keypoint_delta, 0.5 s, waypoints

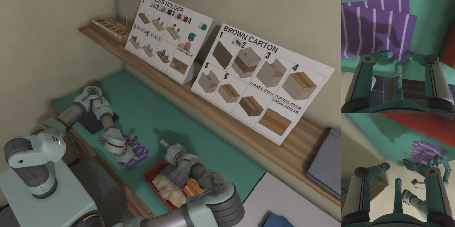R 35 870 624, -36 56 75, -90 0 -44, 43, tips 0 -30 147, 26 15 147, -26 15 147. L -155 1002 626, 14 96 26, 98 -10 -17, 31, tips 0 23 146, 20 -12 147, -21 -12 147. Base. Camera 1043, 4 71 70, 100 -6 0

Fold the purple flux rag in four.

R500500500496500498504500502t500501500i500500500m500500500 L456469572522495482514505484t500500500i500500500m500500500 B500500500
